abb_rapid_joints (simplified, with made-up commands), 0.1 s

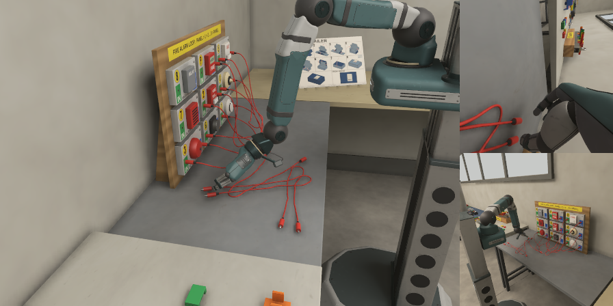R joints -38 71 98 -45 -61, 556 357 854, 71 -11 -69, 14 99 -2, 25, tips 15 20 124, 15 74 125, 7 44 74. Torso joints 796. Base. Camera 155 1236 1442, 34 -83 -45, -93 -36 -4
MoveAbsJ [-37.8,71.1,98.2,-44.9,-61.2], v10, fine, tool0;
g_MoveTo 24.7;
Set_thumb [14.5,19.6,124.0];
Set_index [15.1,74.5,125.2];
Set_middle [6.6,44.1,74.4];
Set_torso [795.8];
Set_base [0.0,0.0,0.0];

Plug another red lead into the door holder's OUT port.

MoveAbsJ [-37.7,71.8,97.2,-44.5,-61.4], v40, fine, tool0;
g_MoveTo 24.6;
Set_thumb [14.7,19.9,124.2];
Set_index [15.1,74.6,125.2];
Set_middle [6.6,44.0,74.5];
